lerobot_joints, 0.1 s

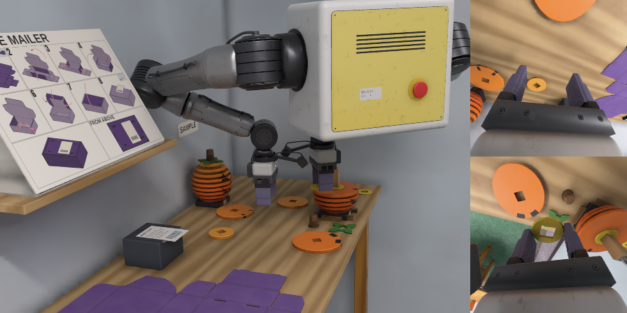R joints 60 22 -99 128 56 -93 29, 273 -25 148, 0 0 -100, 98 -18 0, 51. L joints 83 34 -127 134 55 -66 -11, 286 138 129, -1 0 -100, -86 51 0, 71. Torso joints 432. Base. Camera -1031 609 592, 93 -27 -24, -29 -95 -5
{"right_j1.pos": 59.8, "right_j2.pos": 21.5, "right_j3.pos": -98.6, "right_j4.pos": 128.1, "right_j5.pos": 55.6, "right_j6.pos": -92.6, "right_j7.pos": 28.6, "right_grip.pos": 54, "left_j1.pos": 82.8, "left_j2.pos": 33.6, "left_j3.pos": -127.2, "left_j4.pos": 133.6, "left_j5.pos": 55.1, "left_j6.pos": -66.0, "left_j7.pos": -11.3, "left_grip.pos": 75, "t1.pos": 431.7, "forward.pos": 0.0, "left.pos": 0.0, "turn_left.pos": 0.0}

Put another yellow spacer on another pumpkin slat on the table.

{"right_j1.pos": 57.9, "right_j2.pos": 15.0, "right_j3.pos": -105.8, "right_j4.pos": 126.1, "right_j5.pos": 50.8, "right_j6.pos": -90.5, "right_j7.pos": 18.8, "right_grip.pos": 50, "left_j1.pos": 81.6, "left_j2.pos": 34.3, "left_j3.pos": -127.1, "left_j4.pos": 133.4, "left_j5.pos": 54.0, "left_j6.pos": -66.3, "left_j7.pos": -12.6, "left_grip.pos": 75, "t1.pos": 431.9, "forward.pos": 0.1, "left.pos": -0.1, "turn_left.pos": 0.0}
